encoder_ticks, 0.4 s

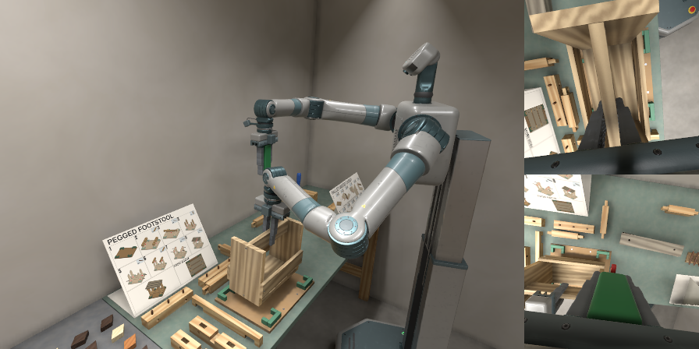R joints 97 -6 -89 64 96 -93 90, 645 140 450, 0 -1 -100, -35 -94 1, 42. L joints 39 47 -40 109 59 -102 -67, 567 335 238, 8 -3 -100, -94 34 -8, 18. Torso joints 929. Base. Camera 305 1309 823, 27 -91 -31, -96 -29 1
3147,1984,1031,2777,3135,987,3076,42,2489,2588,1591,3291,2720,891,1282,18,929,0,0,2048

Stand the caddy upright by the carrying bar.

3148,1985,1032,2781,3135,987,3079,32,2515,2566,1526,3222,2720,896,1271,0,930,0,0,2048
